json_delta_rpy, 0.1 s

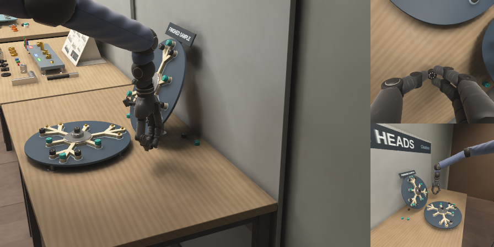R 586 -729 93, 5 0 -100, 98 18 5, 8, tips 0 -20 176, 15 12 178, -15 9 178. Base. Camera -595 -1780 822, 73 56 -39, 60 -80 -2

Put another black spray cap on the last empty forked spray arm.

{"arm": {"position": {"x": 2.7, "y": 25.9, "z": 6.2}, "rotation": {"roll": 0.0, "pitch": -0.2, "yaw": -1.4}, "grip": 0.00}}
